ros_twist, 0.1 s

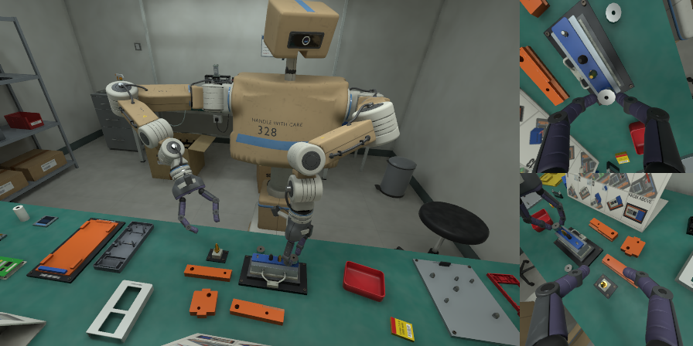R 409 -205 160, 46 54 -70, 62 -76 -18, 50, tips 0 -33 146, 0 33 146. L 433 59 96, 0 0 -100, -87 50 0, 27, tips 0 22 146, 0 -22 147. Base. Camera 903 9 641, -85 -10 -51, -14 99 3

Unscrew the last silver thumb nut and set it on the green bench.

right_twist: {linear: {x: 0.000, y: 0.000, z: 0.000}, angular: {x: 0.00, y: 0.00, z: 0.00}}
right_gripper: {position: 0.050}
right_thumb: {thumb_x: 0.000, thumb_y: 0.000, thumb_z: 0.000}
right_index: {index_x: 0.000, index_y: 0.000, index_z: 0.000}
left_twist: {linear: {x: 0.000, y: 0.000, z: 0.000}, angular: {x: 0.02, y: 0.00, z: -2.25}}
left_gripper: {position: 0.028}
left_thumb: {thumb_x: 0.000, thumb_y: 0.000, thumb_z: 0.000}
left_index: {index_x: 0.000, index_y: 0.000, index_z: 0.000}
cmd_vel: {linear: {x: 0.000, y: 0.000}, angular: {z: 0.00}}
